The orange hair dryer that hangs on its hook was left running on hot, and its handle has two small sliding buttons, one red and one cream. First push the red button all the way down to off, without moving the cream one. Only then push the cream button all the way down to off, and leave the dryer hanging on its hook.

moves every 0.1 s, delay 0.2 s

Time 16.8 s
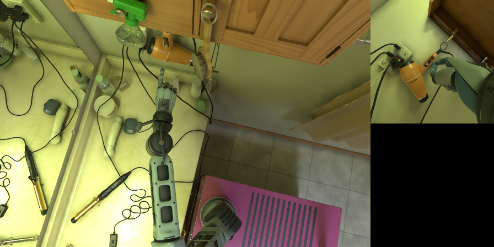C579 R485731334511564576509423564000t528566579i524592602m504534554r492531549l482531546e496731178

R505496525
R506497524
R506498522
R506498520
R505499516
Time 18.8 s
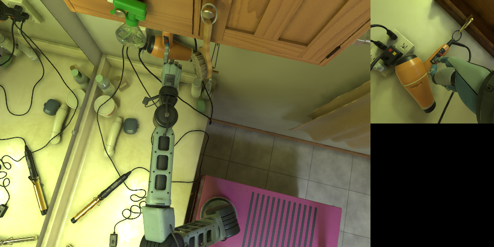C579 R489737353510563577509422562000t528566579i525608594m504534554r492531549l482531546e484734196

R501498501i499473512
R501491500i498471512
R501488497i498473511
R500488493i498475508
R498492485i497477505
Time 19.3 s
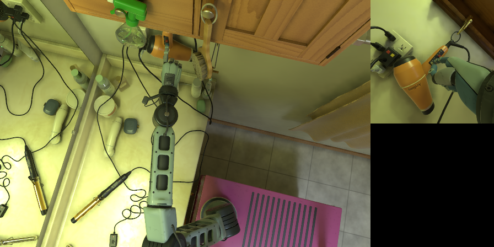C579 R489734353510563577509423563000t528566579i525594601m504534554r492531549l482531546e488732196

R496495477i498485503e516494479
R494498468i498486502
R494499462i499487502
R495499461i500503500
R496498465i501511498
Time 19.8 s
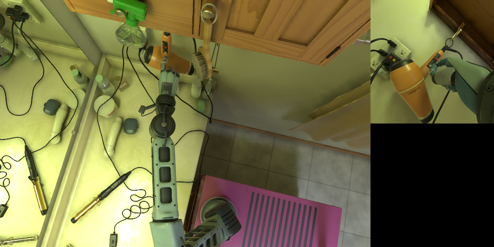C579 R486731339510564576509423563000t528566579i522575606m504534554r492531549l482531546e494731184

R498499475i501512498
R499499485i501509498
R500499492i501507498
hold
hold
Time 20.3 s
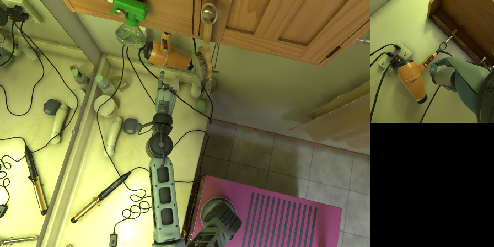C579 R485731328510564576509423564000t528566579i524590603m504534554r492531549l482531546e497732173

hold
hold
hold
hold
hold
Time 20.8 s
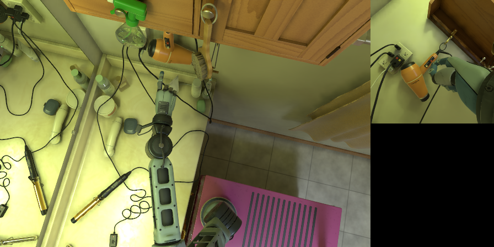C579 R484731327510564576509423564000t528566579i524592602m504534554r492531549l482531546e497732173

hold
hold
hold
hold
hold
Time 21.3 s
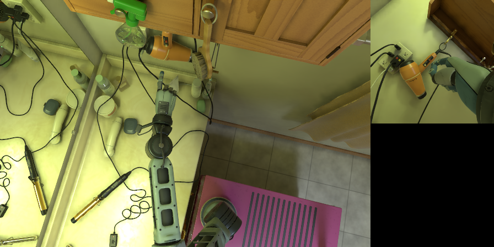C579 R485731327510564576509423564000t528566579i524592602m504534554r492531549l482531546e497732173

hold
hold
hold
hold
hold
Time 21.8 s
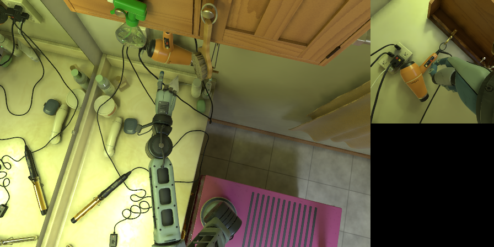C579 R485731327511564576509423564000t528566579i524592602m504534554r492531549l482531546e497732173

hold
hold
hold
hold
hold
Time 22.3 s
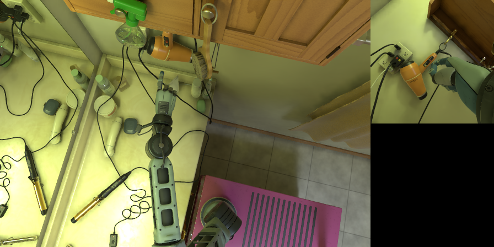C579 R485731327511564576509423564000t528566579i524592602m504534554r492531549l482531546e497732173

hold
hold
hold
hold
hold
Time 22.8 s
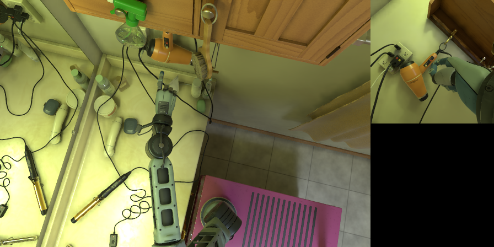C579 R485731327511564576509423564000t528566579i524592602m504534554r492531549l482531546e497732173

hold
Rt499499501
Rt499489512i498500501m500499509r500499503
Rt495467524i496499501m500506530r500498521l501497510
Rt490438524i494497502m500530547r498519547l500503532
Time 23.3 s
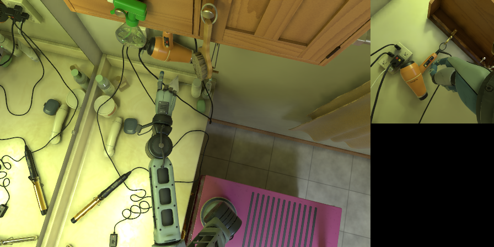C579 R485731327511564576509423564000t527563583i524593602m504533556r492531550l482531546e497732173

Rt487437511m499549539r498548548l496530544
Rt489456499m499544519r498559528l490555529
Rm499526503l495549508
Rm500514500r500518498l502526495
Rl502510496
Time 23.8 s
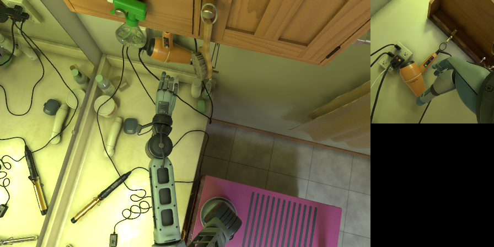C579 R485731327511564576509423564081t513492604i518590604m503582605r490584604l475577591e497732173

Rm500504500
Rt500499500r500501500l501503498
Rl500502499
hold
hold
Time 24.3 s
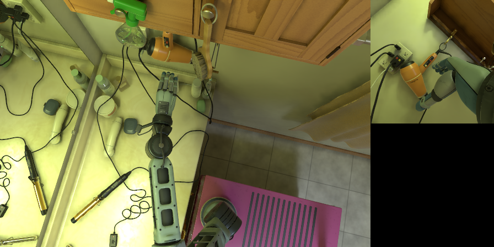C579 R485731327510564576509423564081t512489603i518589604m503590605r490590602l477587586e497732173

hold
hold
hold
hold
hold
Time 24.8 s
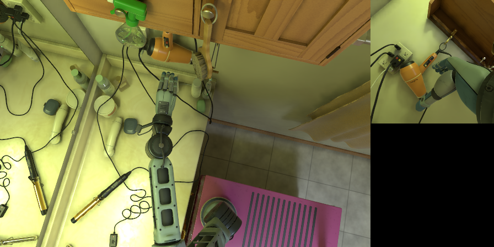C579 R485731327511564576509423564081t513489603i518589604m503590605r490590602l476588586e497732173

hold
hold
hold
hold
hold
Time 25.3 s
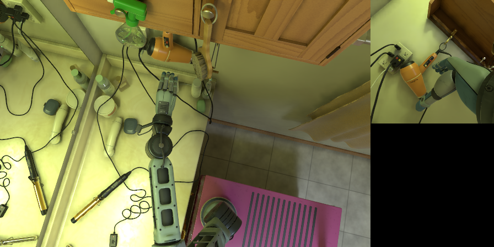C579 R485731327511564576509423564081t513489603i518589604m503590605r490590602l476588586e497732173

hold
hold
hold
hold
hold
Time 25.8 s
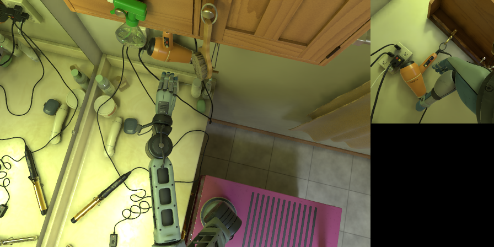C579 R485731327511564576509423564081t513489603i518589604m503590605r490590602l476588586e497732173

done
